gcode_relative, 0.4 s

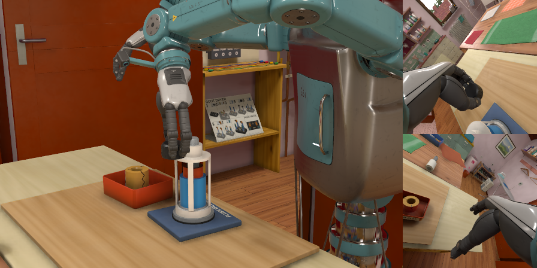R 526 -182 260, 0 0 -100, 100 0 0, 96, tips 15 -12 123, 21 106 124, 4 106 125. L 525 254 195, 1 0 -100, 6 -100 0, 34, tips 15 -21 124, 21 -71 126, 4 -70 125. Base. Camera 670 1128 447, -21 -94 -25, -98 22 -1

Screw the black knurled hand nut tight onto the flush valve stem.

T2 G91 G1 X-39.0 Y-61.8 Z20.6 A0.3 B0.3 C3.6 S18.9
T2 M100 (thumb) 0.0 -0.5 -0.1
T2 M100 (index) -0.1 0.1 0.1
